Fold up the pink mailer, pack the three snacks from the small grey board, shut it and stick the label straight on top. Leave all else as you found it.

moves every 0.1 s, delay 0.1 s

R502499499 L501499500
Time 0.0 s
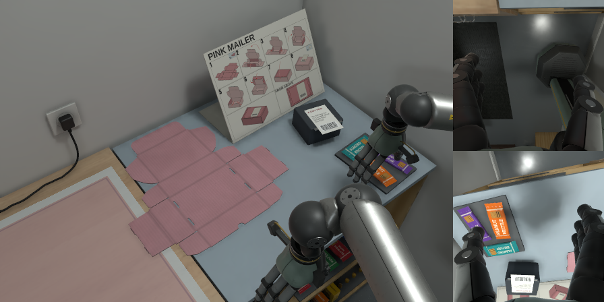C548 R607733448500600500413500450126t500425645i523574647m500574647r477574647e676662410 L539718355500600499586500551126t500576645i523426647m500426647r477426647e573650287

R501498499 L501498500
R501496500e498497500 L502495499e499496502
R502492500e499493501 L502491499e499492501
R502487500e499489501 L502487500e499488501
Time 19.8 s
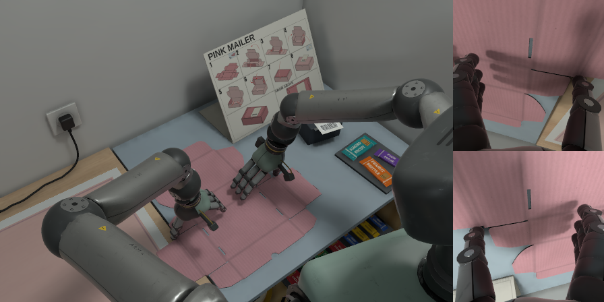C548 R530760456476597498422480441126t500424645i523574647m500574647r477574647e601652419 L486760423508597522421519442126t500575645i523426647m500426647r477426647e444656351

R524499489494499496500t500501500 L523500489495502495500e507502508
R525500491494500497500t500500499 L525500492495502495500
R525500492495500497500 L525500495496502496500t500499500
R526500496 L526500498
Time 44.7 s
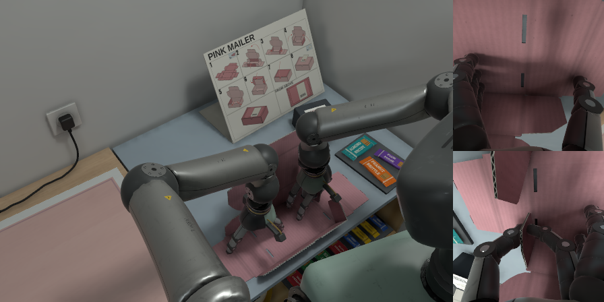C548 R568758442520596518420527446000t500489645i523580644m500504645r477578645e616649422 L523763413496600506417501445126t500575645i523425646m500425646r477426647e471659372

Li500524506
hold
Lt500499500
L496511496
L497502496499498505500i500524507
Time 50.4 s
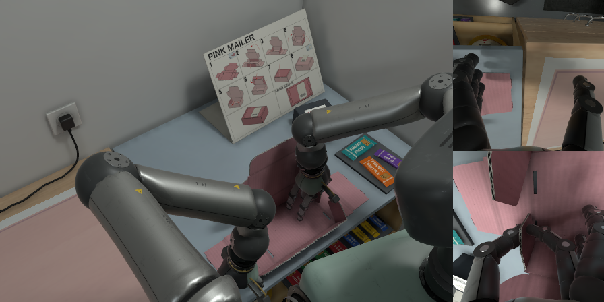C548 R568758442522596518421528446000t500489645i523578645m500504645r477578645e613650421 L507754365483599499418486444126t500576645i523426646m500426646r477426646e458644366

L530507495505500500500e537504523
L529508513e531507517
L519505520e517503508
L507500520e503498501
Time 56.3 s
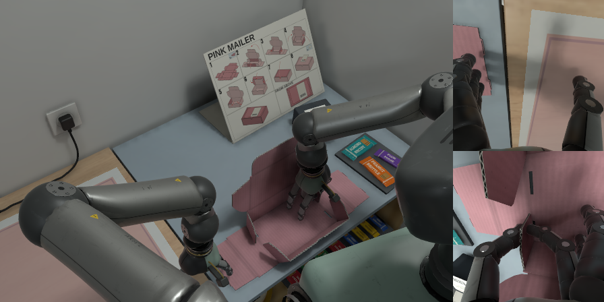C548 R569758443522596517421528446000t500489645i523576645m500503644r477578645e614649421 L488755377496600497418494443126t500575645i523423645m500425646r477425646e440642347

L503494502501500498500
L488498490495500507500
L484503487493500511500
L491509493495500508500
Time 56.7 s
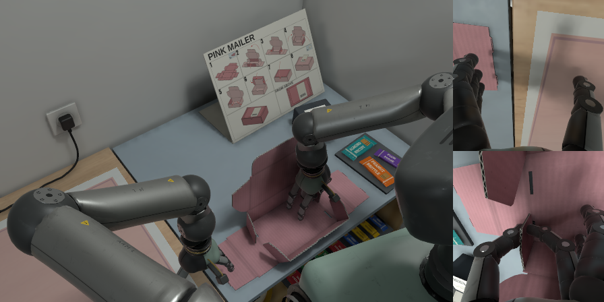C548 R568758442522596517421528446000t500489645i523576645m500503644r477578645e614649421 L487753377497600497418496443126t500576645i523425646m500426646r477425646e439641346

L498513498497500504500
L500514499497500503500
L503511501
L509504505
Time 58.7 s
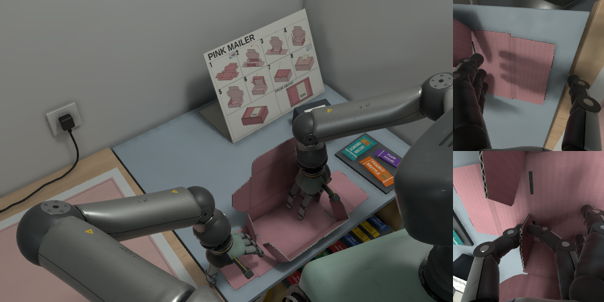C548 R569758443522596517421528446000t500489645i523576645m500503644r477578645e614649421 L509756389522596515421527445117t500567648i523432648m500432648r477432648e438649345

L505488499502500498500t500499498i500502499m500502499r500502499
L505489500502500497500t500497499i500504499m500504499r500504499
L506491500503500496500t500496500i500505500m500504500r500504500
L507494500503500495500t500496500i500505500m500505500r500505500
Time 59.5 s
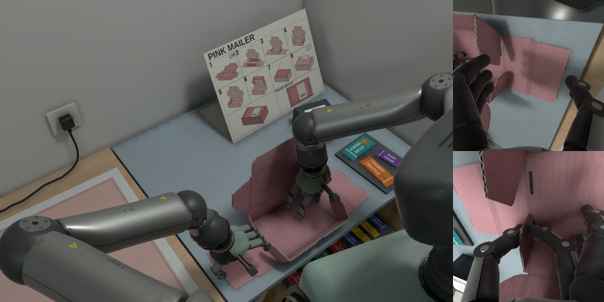C548 R568758443522596517421528446000t500489645i523576645m500503644r477578645e614650421 L514749389533591523425541447105t500563645i523441646m500441647r477441647e433649337

L506495500503500496500t500497500r500503500
Rm500468479 Lt500496500
hold
Lt500495500i500504500m500504500r500504500
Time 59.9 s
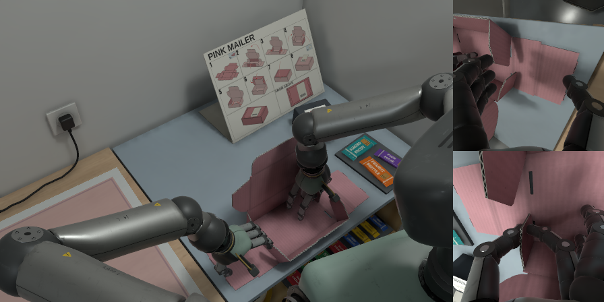C548 R568758443522596517421528446000t500489645i523576645m500503645r477578645e614650421 L516747389538589527428547449097t500560645i523444646m500445647r477444647e432650334

Lt500500499i500501500m500501500r500501500
L495501497498500502500t500502500i500497500m500497500r500497500
L487504493495500507500
L481505491493500510500i500496500m500496500r500496500
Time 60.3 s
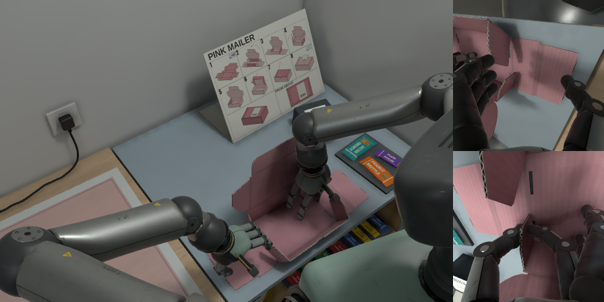C548 R568758443522596517421528446000t500489645i523576645m500503645r477578645e614650421 L515747389537589526427545448095t500558645i523445647m500446647r477445647e432650334

L479505490492500511500t500503500i500496500m500496500r500496500e506489513
L479505489492500511500t500502500i500498500m500498500r500498500e506487514
L480504490492500511500t500505500i500495500m500495500r500495500
L480504490492500511500t500502500i500498500m500498500r500498500
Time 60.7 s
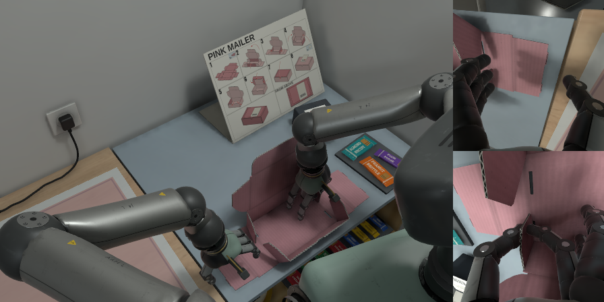C548 R568758443522596517421528446000t500489645i523576645m500503645r477578645e614649421 L506750384523596516421528445102t500561645i523441647m500441647r477441647e434645338

L480504490492500512500t500504500i500496500m500496500r500496500
L480503490492500512500t500502500i500499500m500499500r500499500
L481503491492500511500t500505500i500496500m500495500r500496500
L482503491492500511500t500502500i500498500m500498500r500498500
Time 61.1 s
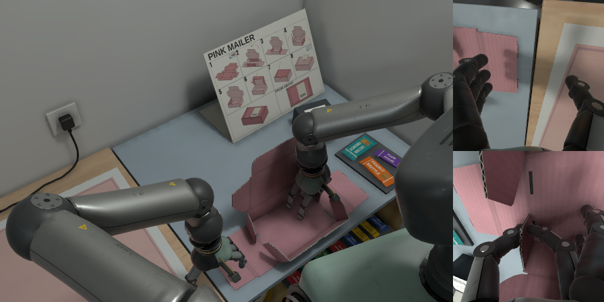C548 R568758442522596517421528446000t500489645i523576645m500503645r477578645e614649421 L496752380506600504418507443110t500564645i523437647m500437647r477437647e438642344

L481503491492500511500t500504500i500495500m500495500r500495500
L483504492492500511500t500501500i500498500m500499500r500498500
L486506493493500510500t500505500i500496500m500496500r500496500
L490510495495500507500t500506500i500494500m500494500r500494500e513503515
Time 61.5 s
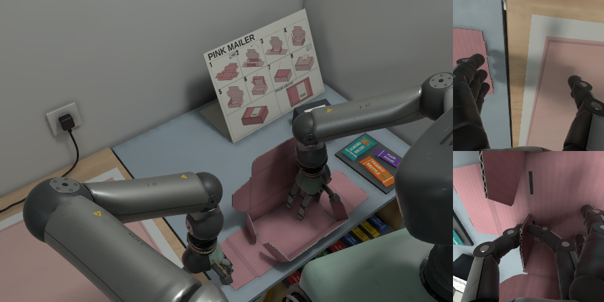C548 R568758442522596517421528446000t500489645i523576645m500503645r477578645e614649421 L488753376490599492419487443118t500568645i523433647m500433647r477433647e443641351

L495516497t500506500i500494500m500494500r500494500
L501515500499500501500t500504500
L505508503500500501500
L507501505
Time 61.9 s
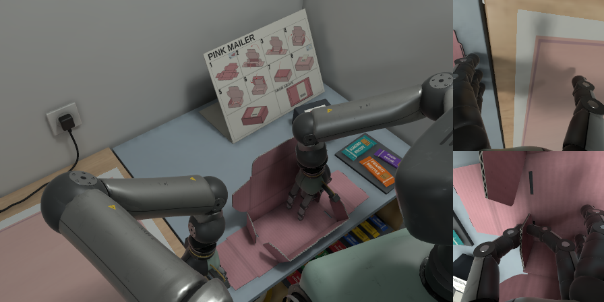C548 R568758442522596517421528446000t500489645i523576645m500503645r477578645e614649421 L485759375484598487420479444126t500575645i523426646m500426647r477426647e447644356

L508500505
L507501504
Li500495498
Li500492497m500496498r500496498
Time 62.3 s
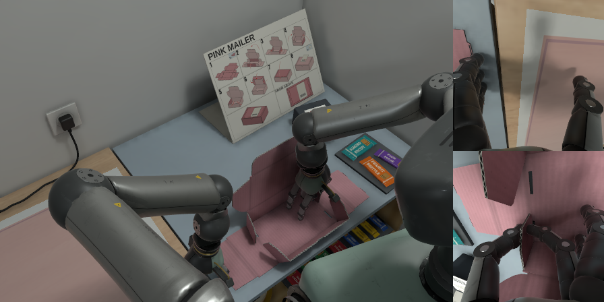C548 R568758442522596517421528446000t500489645i523576645m500503645r477578645e614649421 L487759377483598488420479444126t500576645i523432649m500429648r477429648e448645357

Li500491497r500495498
Li500490496m500495498r500494498
L504500501i500488496m500494498
L504496502i500488495m500494498r500493497
L505493502i500487495m500494498
L505490502i500487494m500494498r500493497
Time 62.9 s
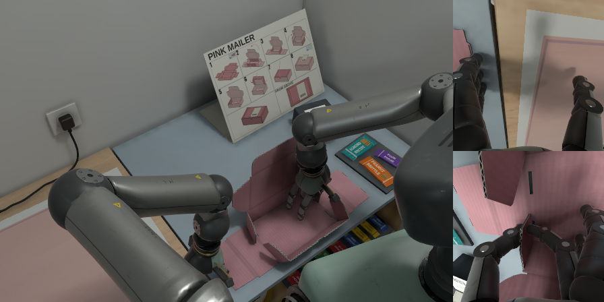C548 R568758442522596517421528446000t500489645i523576646m500503645r477578645e614649421 L487759376483598488420479444126t500575645i523431649m500428647r477428648e448645357

L503488501i500494497m500497499r500497499
L501488501i500504502m500502501r500502501
L501491500i500506503
L501495499m500503501r500503501
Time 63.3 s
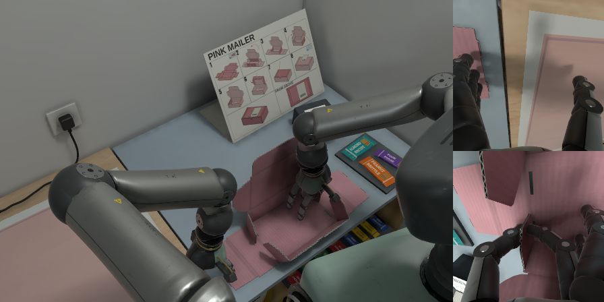C548 R569758443522596517421528446000t500489645i523577645m500503645r477578645e614649421 L488754378483598488420479444126t500575645i523421644m500423646r477423645e449642358

Li500503501
hold
hold
L492507496503500496500
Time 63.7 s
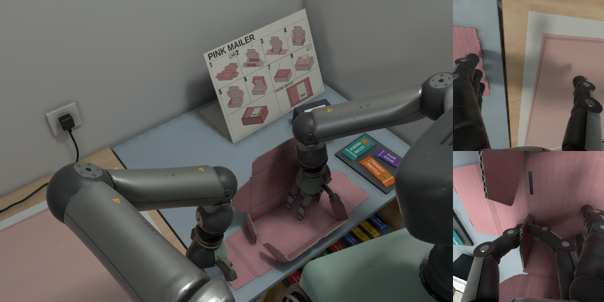C548 R569758443522596517421528446000t500489645i523576645m500503645r477578645e614649421 L488753377483598488420479444126t500576645i523426647m500426647r477426646e448641357

L484515493506500492500
L485520493506500492500
L493520497504500494500e487510483
L501512501502500497500
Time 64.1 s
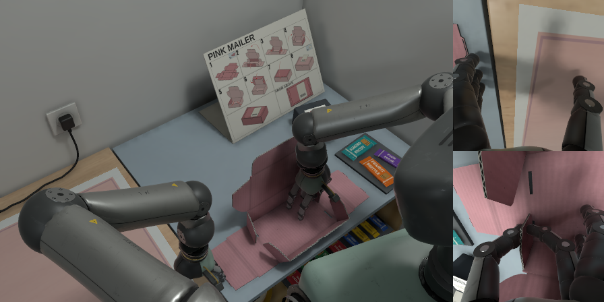C548 R568758442522596517421528446000t500489645i523576646m500503645r477578645e614649421 L483760375493600495418491443126t500575645i523426647m500426647r477426646e440645348

L506503504501500499500
L508500505
L507500504
hold
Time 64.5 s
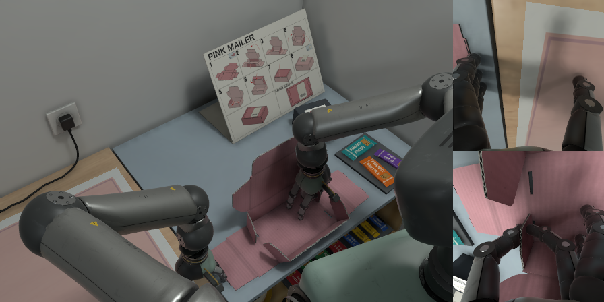C548 R569758443522596517421528446000t500489645i523576645m500503645r477578645e614650421 L485762377495600496418493443126t500575645i523429648m500426647r477429648e440646347

L504501502i500495499r500495499
Li500494498m500498499r500494498
Lr500493498
Li500492497r500492497
Rm500469480 L503498501i500492496m500497499r500491496
L503496501i500491496r500490496
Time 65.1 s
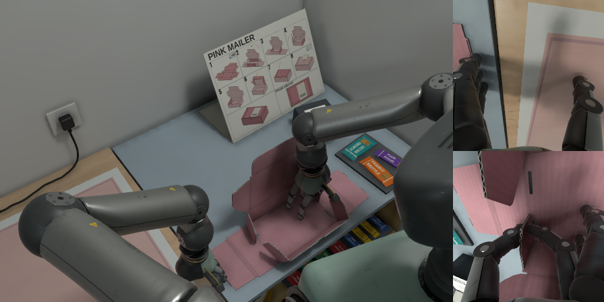C548 R568758442522596517421528446000t500489645i523576646m500503645r477578645e614650421 L485762377495600496418494442126t500575645i523430648m500427647r477430648e440646347

L504494502500500500500i500491496r500490496
L504492502501500499500i500491496m500498499r500490496
L504494502i500490496r500490495
Li500499500m500501500r500499499
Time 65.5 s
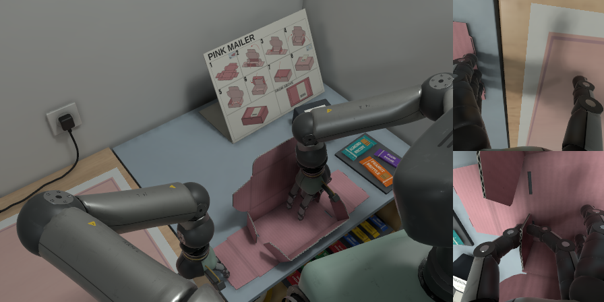C548 R569758443522596517421528446000t500489645i523577645m500503645r477578645e614650421 L486760378496600497418495442126t500575645i523422645m500425646r477422645e439645347

Li500504502r500504502
Lr500505503
Li500504502r500504502
Li500502501
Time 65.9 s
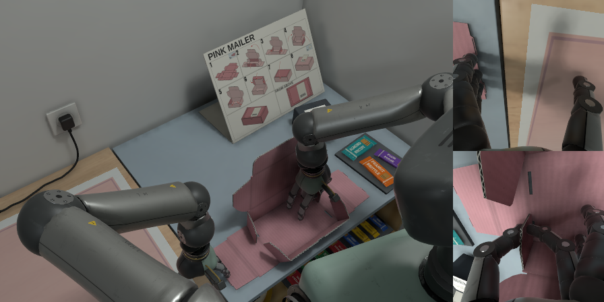C548 R569758443522596517421528446000t500489645i523577645m500503645r477578645e614650421 L486760377496600497418495442126t500576645i523424646m500426646r477424646e439645347

L506498503501500499500t500499500m500501500
L514496509501500498500t500495502i500503501m500503501r500503501
L519495513501500498500t500499500i500502500m500502500r500501500
L521495514502500498500t500496500i500505500m500504500r500504500
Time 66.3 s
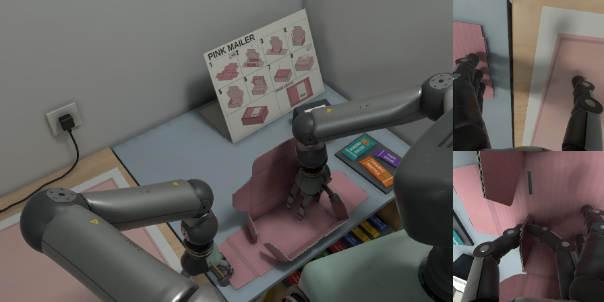C548 R569758443522596517421528446000t500489645i523576645m500503645r477578645e614650421 L490759380498600498418497442126t500574646i523427647m500428647r477427647e440645348

L521495514502500498500t500497499m500505500e511498514
L520496514502500498500t500497499i500504499r500503499
L519497514502500497500t500497499i500504499m500504499r500503499
L519499513502500497500t500497500i500504500m500503500r500504500
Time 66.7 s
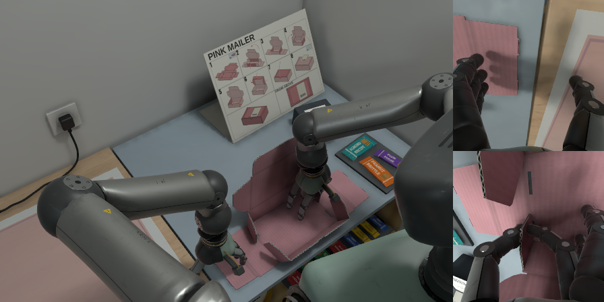C548 R569758443522596517421528446000t500489645i523577645m500503645r477578645e614650421 L499757386501600500418501442119t500570645i523433647m500433647r477432647e445645354

L519500512502500497500t500496500i500505500m500505500r500505500
L519500512503500497500r500505500
L517502511503500497500t500497500i500504500m500504500r500504500
L513505509t500497500r500503500
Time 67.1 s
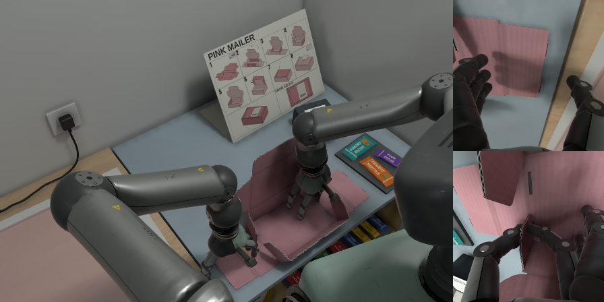C548 R569758443522596517421528446000t500489645i523577645m500503645r477578645e614650421 L507757392505600504419507442110t500566645i523438647m500438647r477438647e448647357

L509508507501500498500t500497500
L506512504i500502500m500502500
L504512502t500492502i500506501m500505501r500505501e506506505
L506506502t500499500i500501500m500499500r500501500
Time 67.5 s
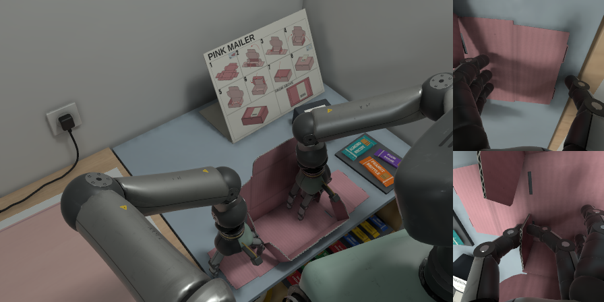C548 R569758443522596517421528446000t500489645i523577645m500503645r477578645e614650421 L510762395507600505419509442105t500563645i523440647m500441647r477440647e451650359

L507503504i500499500m500499500
L508502505t500497500
L507501504m500499500
L504501502t500493501
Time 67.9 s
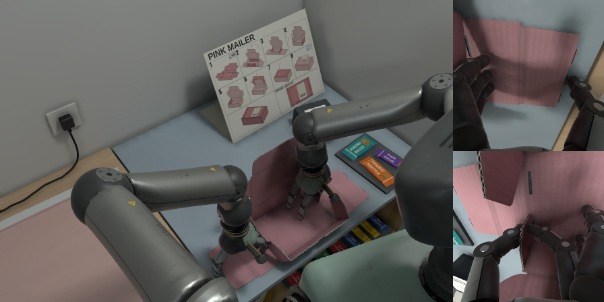C548 R569758443522596517421528446000t500489645i523577645m500503645r477578645e614650421 L513762396506600504419508442108t500566644i523441647m500441647r477441647e454650362

Lt500493501
Lt500492501
Lt500491501r500499500
L502501501t500493502i500497500m500498500r500497500
L503501501501500499500
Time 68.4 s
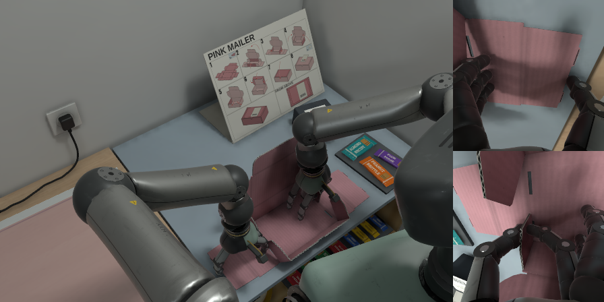C548 R569758443522596517421528446000t500489645i523577645m500503645r477578645e614650421 L513762397506600504419507442107t500565644i523441647m500440647r477440647e455651363

L504501502t500495502i500496500m500497500r500497500
L504501502
L504501502500500500500t500495503i500497500m500497500r500497500
L504501503m500497500r500497500
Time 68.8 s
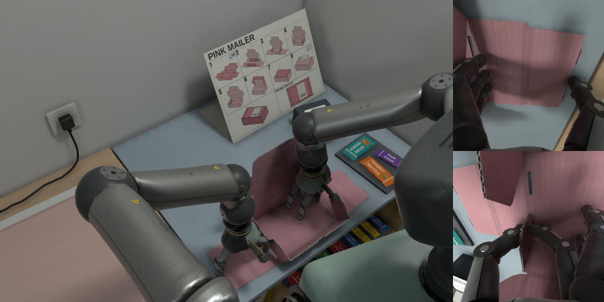C548 R569758443522596517421528446000t500489645i523577645m500503645r477578645e614650421 L514762397506600504419507442113t500567644i523437647m500437647r477437647e456651363

L505501503
L504500502
L502497501504500495500
L500493500508501489500t500490502
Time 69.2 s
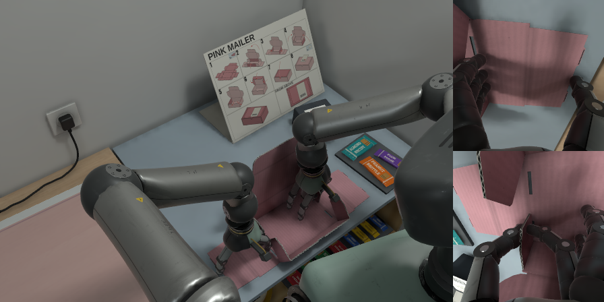C548 R569758443522596517421528446000t500489645i523577645m500503645r477578645e614650421 L515762398505600503418506443118t500570644i523435647m500434647r477435647e457651365

L498490498511501485500
L497489497512500484500t500489503
L497489497512500484500t500489502
L497489497512500483500e467505452
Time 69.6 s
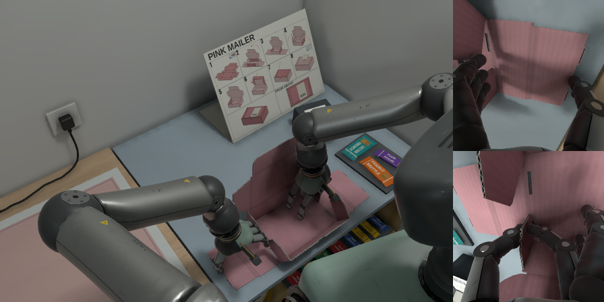C548 R569758443522596517421528446000t500489645i523576645m500503645r477578645e614650421 L514758397525595517422530445115t500567645i523435647m500434647r477435647e444652352

L496489497512500483500
L495489496512500483500t500496501
L496491497510500487500
Lt500496501
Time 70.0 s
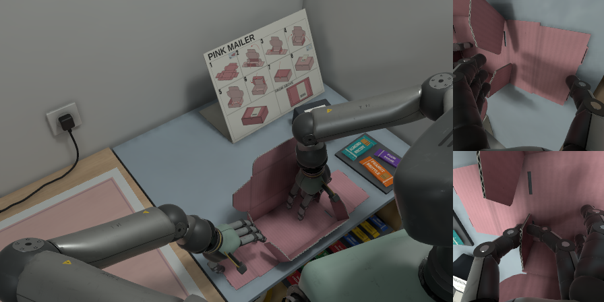C548 R568758443522596517421528446000t500489645i523576645m500503645r477578645e614650421 L512753396545583532432555452112t500564646i523435647m500434647r477435647e431654332

L502498500
Lt500497501
Lt500497501
Lt500497501
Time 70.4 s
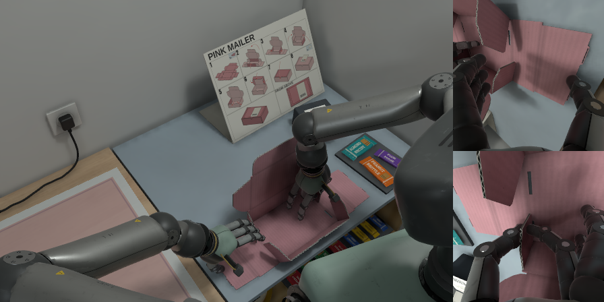C548 R569758443522596517421528446000t500489645i523576645m500503645r477578645e614650421 L512752396548581534434558453114t500566646i523435647m500434647r477435647e430655327

L498499497502500497500t500499500i500502500m500503500r500502500
L493498494505500493500t500496500i500501500m500502500r500501500
L489497491507500490500t500494501i500502501m500502501r500502501
L487497490510501487500t500494501i500502501m500502501r500502501
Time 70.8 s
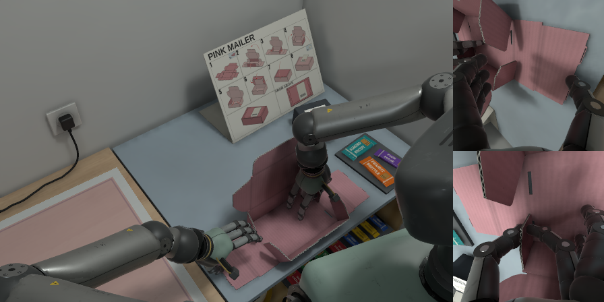C548 R569758443522596517421528446000t500489645i523577645m500503645r477578645e614649421 L510752394553576538438565456109t500563646i523436647m500436647r477436647e428656322

L487498490512501484500t500502499i500500499m500500499r500500499
L488498490513500482500t500500499i500502499m500502499r500502499
L491501492510500485500t500500499i500502499m500502499r500502499
L497505496505500493500t500498500i500504500m500504500r500504500
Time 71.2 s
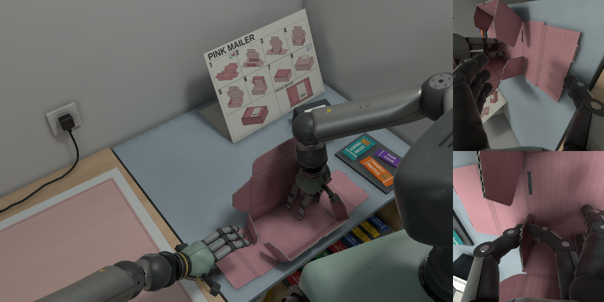C548 R568758443522596517421528446000t500489645i523576645m500503645r477578645e614650421 L504750390569554548456584469106t500562646i523438647m500438647r477438647e425660307

L502506501502500498500t500496500r500502500
L505504503t500487501i500508501m500508501r500508501
L505502503t500479500i500512501m500513501r500513501
L505501503t500482500m500511501r500511501
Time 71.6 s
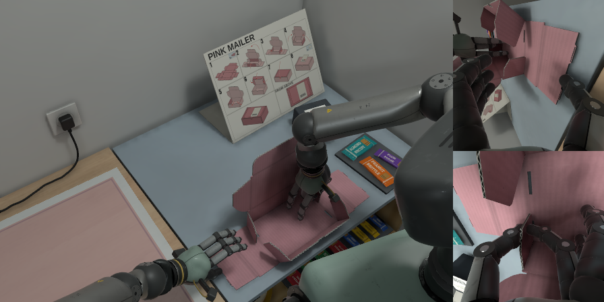C548 R568758443522596517421528446000t500489645i523576645m500503645r477578645e614650421 L505752391571550550459587472092t500554646i523444647m500444647r477444647e426663306

L507499504t500508499i500495499m500495499r500496499
L508498505t500514498
L508498504t500515498r500492499
Lt500512498
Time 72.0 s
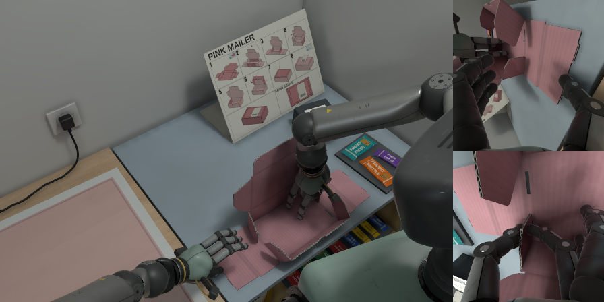C548 R568758443522596517421528446000t500489645i523576645m500503645r477578645e614650421 L506752391571550550459586471094t500555645i523444647m500444647r477444647e426663307

Lt500511498
L503503501
Lt500511498
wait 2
L503501501
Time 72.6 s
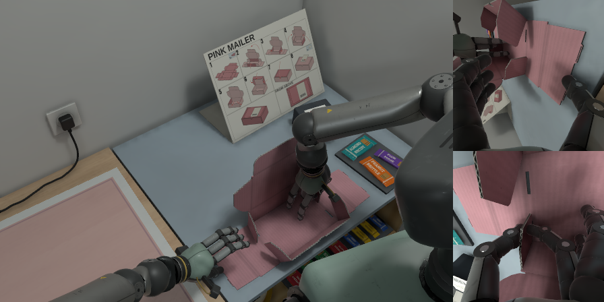C548 R568758443522596517421528446000t500489645i523576645m500503645r477578645e614650421 L506751392571550550458586471099t500559645i523442647m500442646r477442647e426663307

L504498501t500511498
L503496501
Rt500527484m500469481 L503495501500500500500t500508499e499496502
L503493501499500501500t500505499e499494504
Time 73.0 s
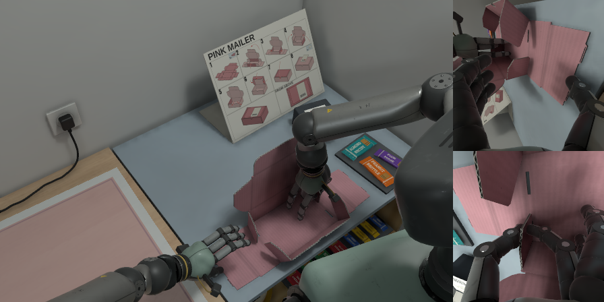C548 R569758443522596517420528446000t500489645i523577645m500503645r477578645e614650421 L507750392571550550459587472105t500565644i523442647m500442646r477442647e426663307

L504492501498500502500t500500501
L503495501499500502500t500494501
Lt500492501
Lt500493501
